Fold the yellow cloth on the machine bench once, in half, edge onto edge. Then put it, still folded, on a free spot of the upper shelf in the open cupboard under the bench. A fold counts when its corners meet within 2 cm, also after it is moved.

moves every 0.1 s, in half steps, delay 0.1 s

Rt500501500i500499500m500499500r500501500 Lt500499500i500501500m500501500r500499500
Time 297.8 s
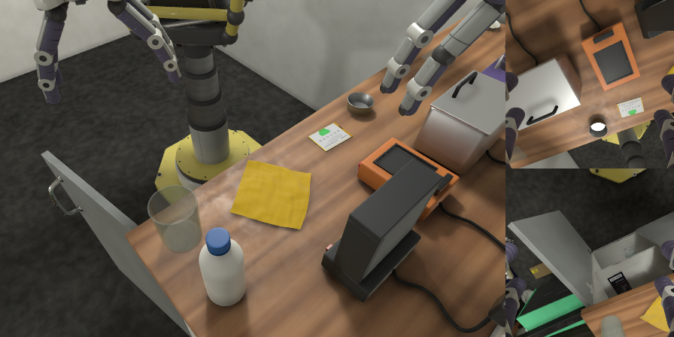C547 R430593400500600500597500525202t529383735i529616735m471616735r471384735e321519445 L586580372500600500403500475202t529617735i529383734m471383734r471617734e627507482

R500500497497492500500t500512500i500488500m500488500r500512500 L493502501500502500500t500488500i500512500m500512500r500488500
R501500492491480502500 L480502501500504500500i500512500m500512500r500488500
R502500487488470505500t500510499i500489499m500489499r500511499 L467502502500506500500t500490500i500511500m500511500r500489500
R504500486485466504500t500506499i500490499m500490499r500510499 L462502501500508500500t500494500i500511500m500511500r500489500
R503502485485464504500t500505500i500489500m500489500r500511500 L459502501500508500500t500495500i500511500m500511500r500489500
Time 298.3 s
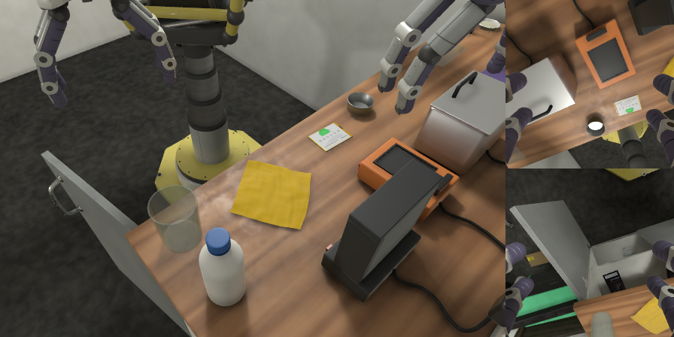C547 R430593398499600494591504540180t529397734i529602735m471602735r471398735e321519445 L581580372500600500402500478182t529604735i529397735m471397735r471603735e626507481

R501502486485464504500t500506500i500488500m500488500r500512500 L452502502500510500500t500494500i500511500m500511500r500489500
R501502486485464504500t500508500i500488500m500488500r500512500 L446502504500512500500t500493500i500511500m500511500r500489500
R501502486485466504500t500508500i500488500m500488500r500512500 L444504505500512503500t500492500i500511500m500511500r500489500
R501500486485466504500t500508500i500488500m500488500r500512500 L444504502500510503500t500492500i500511500m500511500r500489500
R501500486486466502500t500508500i500488500m500488500r500512500 L446506501500510503500t500492500i500511500m500511500r500489500
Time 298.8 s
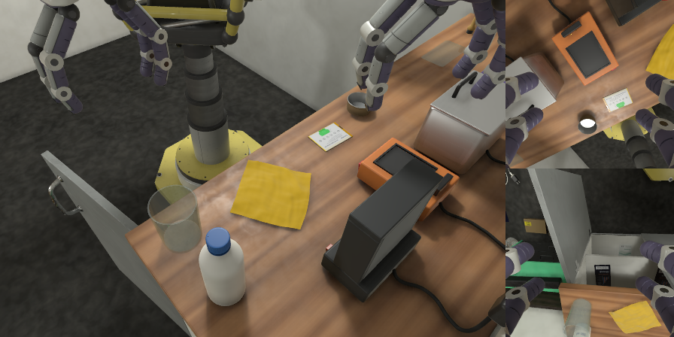C547 R431594394498598481573514567150t529408734i529584734m471584734r471416734e320520445 L568581373501600500401501488152t529592735i529415735m471415735r471585735e621503478

R500502484486466502500t500509500i500488500m500488500r500512500 L444506502501512502500t500491500i500512500m500512500r500489500
R500502484485464504500t500510500i500488500m500488500r500512500 L444504502501512502500t500491500i500512500m500512500r500488500
R503502485485464504500t500510500i500488500m500488500r500512500 L446506501500510503500t500491500i500512500m500512500r500488500
R501502486485464504500t500510500i500488500m500488500r500512500 L446508501500510503500t500491500i500512500m500512500r500488500
R500502484486466502500t500510500i500488500m500488500r500512500 L449510501498510501500t500490500i500512500m500512500r500488500e492504478
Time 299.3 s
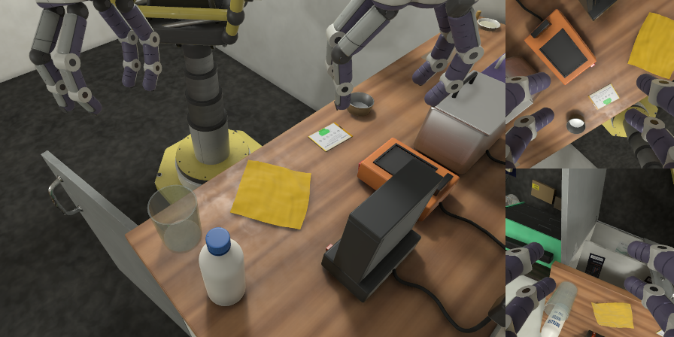C547 R431594389503595469547526585117t529423734i529566734m471566734r471434734e316523445 L554583373501600500400501497121t529578735i529432735m471432735r471568735e615500474

R500500484486466502500t500510500i500488500m500488500r500512500 L450512500498512501500t500490500i500512500m500512500r500488500e501520470
R500500484486466502500t500512500i500488500m500488500r500512500 L453516500500510503500t500490500i500512500m500512500r500488500e503522469
R501502486485464504500t500512500i500488500m500488500r500512500 L453518500500510503500t500489500i500512500m500512500r500488500
R499502483487466503500t500512500i500488500m500488500r500512500 L455518499500510503500t500488500i500505500m500505500r500495500
R500502484487464503500t500512500i500488500m500488500r500512500e467520507 L455520499501510502500t500488500i500505500m500505500r500495500e489508475
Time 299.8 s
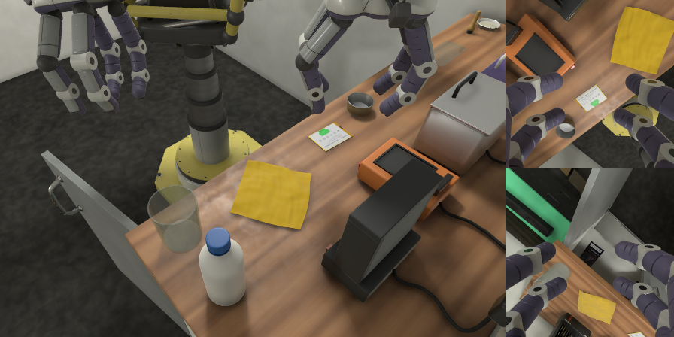C547 R432594385511591459516539591081t529441734i529548735m471548735r471452735e309527446 L541586373501600500400501507086t529562735i529450735m471450735r471550735e613502467

R499504483486464502500t500512500i500490500m500490500r500510500 L458524496501508502500t500488500i500503500m500503500r500496500e500524466
R499502483486466502500t500512500i500495500m500495500r500505500 L461526497501508502500t500498499i500505499m500505499r500495499e501526467
R500500484486464502500t500512500i500497500m500497500r500503500 L462524498500508503500t500491497i500517496m500517496r500483496
R500502484487464503500t500501500i500498500m500498500r500502500 L462526498500510503500t500496499i500505499m500505499r500495499
R499502483487464503500t500505498i500488497m500488497r500512497 L465526498500508503500t500488499i500511498m500511498r500488498
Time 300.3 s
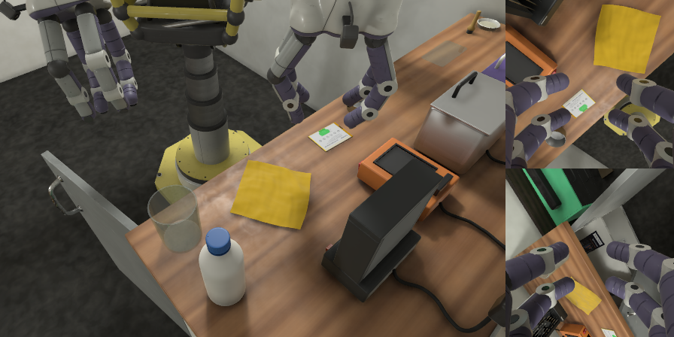C547 R432594380523586454485550585051t529460734i529537734m471537734r471463734e300533447 L530592372501600500401501515060t529548733i529462733m471462733r471538733e610505459

R499502483486466502500t500504500i500499500m500499500r500501500 L466530497500508503500t500500501i500491502m500491502r500509502e492512475
R499502483486466502500t500508499i500493498m500493498r500507498 L466528497501508502500t500501501e500528466
R499504483484464503500t500502501i500506501m500506501r500494501 L465528496500508500500e499530464
R500502482487464503500t500500501 L468528496498508501500
R500500484488468502500 L470524499500506503500
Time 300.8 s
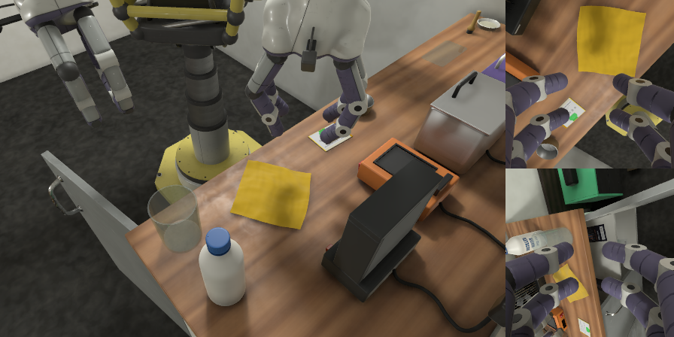C547 R433595376535581453457558569042t529465734i529532733m471532733r471468733e292542448 L521600372501600500403501522065t529545734i529455734m471455734r471545734e607509452

R498498488490478501500i500502501m500502501r500498501 L475520498500506503500
L476522497501506502500
L483516499500504500500
hold
R500500500
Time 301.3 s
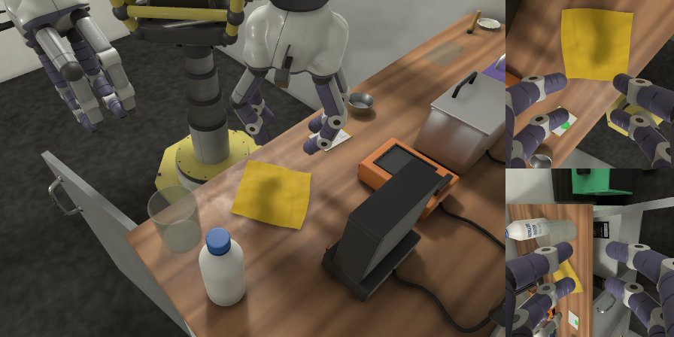C547 R433594374540579454448561559046t529464735i529536734m471536734r471464734e288547449 L515605371501600500404501527065t529545734i529455734m471455734r471545734e603509448

L500498500
hold
R500500500 L489508496500500503500e502514487
L473520489501500504500e500530469
L456536482501498504500e488534455
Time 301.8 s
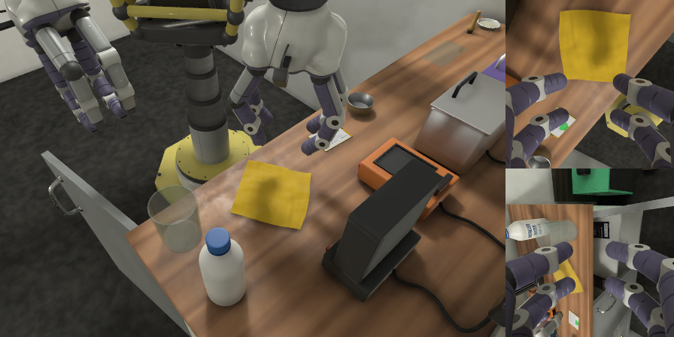C547 R433594374540579453448562559046t529464735i529536734m471536734r471464734e288547449 L512606370499600500404499527065t529545734i529455734m471455734r471545734e604512445

L441546477502498506500e471526454
L434550475501498507500e463518456
L433552473502498509500e461518457
L438552476499498508500e468518462
L449550480499498508500
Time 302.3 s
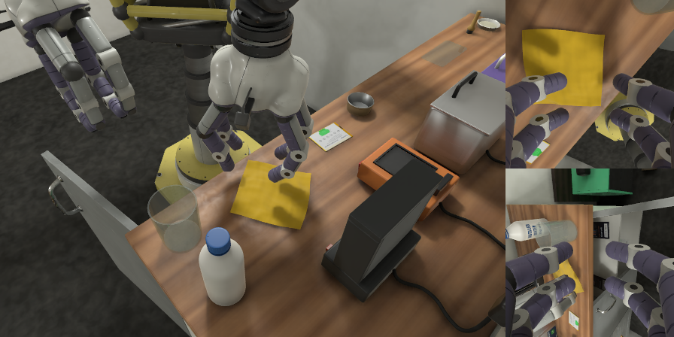C547 R433594374540579454448561559046t529464735i529536734m471536734r471464734e288546448 L498618365495600503403494525065t529545734i529455734m471455734r471545734e595516435

L466544487
L484536493
L496530498
L500528500
L502520499
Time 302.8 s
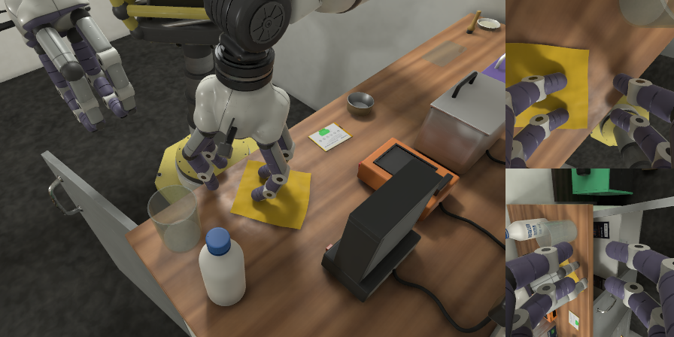C547 R433594374540579454448562559046t529464735i529536734m471536734r471464734e288546448 L491628362493600503403492524065t529545734i529455734m471455734r471545734e590520429

L498514501
Li500498501
Lm500498501
L500512500501500504500
L502510506501504504500i500498502m500498502
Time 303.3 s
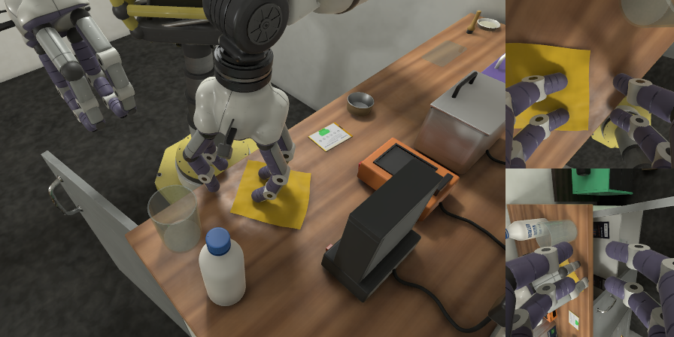C547 R433594374540579454448562559046t529464735i529536734m471536734r471464734e288547449 L491629362494600502403494524065t529545734i529455734m471455734r471545734e590519429

L507504518501512504500i500497502
L516502531501522504500m500497502
L525504542503530503500
L529506546503534503500m500497501e550524516
L529506546503536503500
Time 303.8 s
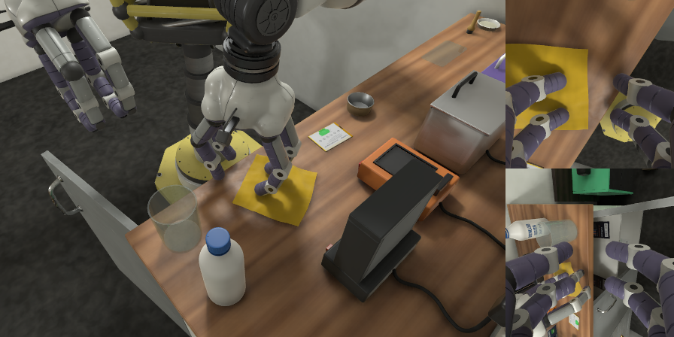C547 R433594374541579454448562559046t529464735i529536734m471536734r471464734e288547449 L495628369493600502409493541066t529545734i529454735m471455735r471545734e595520431

L532506547504534502500m500497501
L532506547504534502500
L527508548502534499500
L523510552498532494500m500496501
L508514553492526488500e503490510
